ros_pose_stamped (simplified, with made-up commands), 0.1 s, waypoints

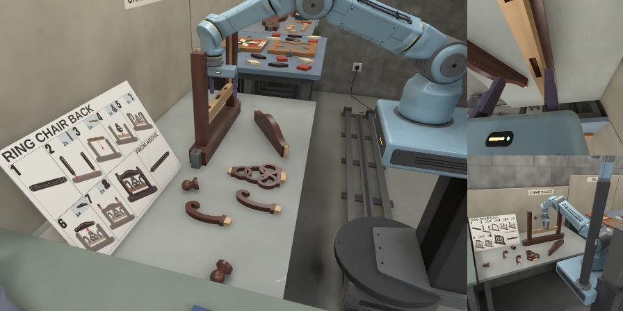R 731 29 171, -1 1 -100, 100 0 -1, 69. Base. Camera 386 1045 573, 22 -82 -53, -96 -27 1
pose: {position: {x: 0.7311, y: 0.0293, z: 0.1706}, orientation: {x: -0.707, y: -0.707, z: 0.000, w: 0.004}}
gripper: {position: 0.0695}
base: {forward: 0.0000, left: 0.0000, turn_left: 0.000}

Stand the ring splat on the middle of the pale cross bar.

pose: {position: {x: 0.7267, y: 0.0302, z: 0.1766}, orientation: {x: -0.673, y: -0.740, z: -0.007, w: 0.000}}
base: {forward: 0.0000, left: -0.0007, turn_left: 0.000}
